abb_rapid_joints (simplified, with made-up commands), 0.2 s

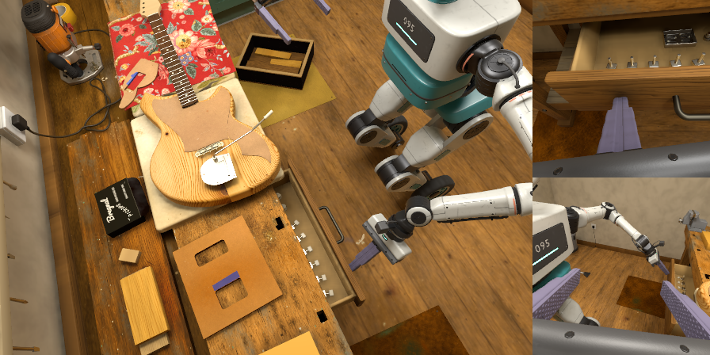R joints 75 45 -37 90 -42 91 -40, 403 -106 419, -27 89 -37, 96 25 -9, 128. L joints 73 83 -95 108 -139 38 59, 540 462 50, 69 9 -72, 13 -99 0, 0. Torso joints 199. Camera 733 645 1124, -6 -46 -88, -91 38 -13
T_ROB_R: MoveAbsJ [75.0,45.0,-37.5,90.3,-41.9,91.1,-40.1], v10, fine, tool0;
T_ROB_R: g_MoveTo 128.0;
T_ROB_L: MoveAbsJ [72.7,82.8,-95.3,107.7,-138.5,37.8,58.9], v10, fine, tool0;
T_ROB_L: g_MoveTo 0.0;
Set_torso [198.9];

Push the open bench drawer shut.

T_ROB_R: MoveAbsJ [75.0,44.7,-37.6,90.0,-42.0,91.2,-40.3], v10, fine, tool0;
T_ROB_L: MoveAbsJ [75.0,75.4,-98.2,98.1,-142.2,33.4,62.6], v300, fine, tool0;
